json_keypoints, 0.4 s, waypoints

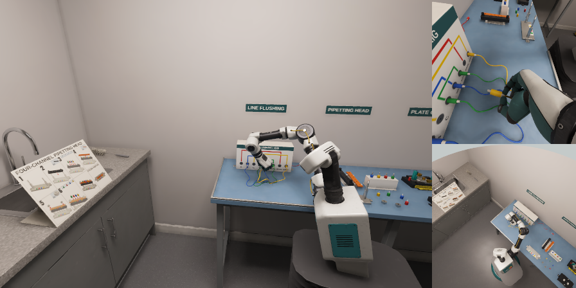R 414 -480 101, 16 -46 -87, -97 8 -22, 0, tips 17 36 106, 19 53 108, 7 44 68, -10 41 60, -22 41 54. Base. Camera 293 853 746, 30 -89 -34, -95 -32 0
{"arm": {"points": [394.9, -424.2, 205.6, 423.9, -480.4, 103.1, 404.4, -478.8, 98.7], "thumb": [17.5, 35.7, 106.3], "index": [18.9, 53.3, 108.1], "middle": [6.5, 44.0, 67.6], "ring": [-10.0, 41.3, 60.1], "little": [-21.7, 40.6, 54.1]}, "base": [0.0, 0.0, 0.000]}

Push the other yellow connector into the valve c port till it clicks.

{"arm": {"points": [417.3, -464.6, 197.0, 460.7, -509.5, 94.0, 441.5, -509.8, 88.0], "thumb": [17.7, 38.1, 105.1], "index": [18.8, 50.7, 106.9], "middle": [6.5, 44.1, 67.9], "ring": [-10.0, 41.4, 60.2], "little": [-21.4, 40.6, 54.0]}, "base": [-0.2, 0.0, 0.000]}
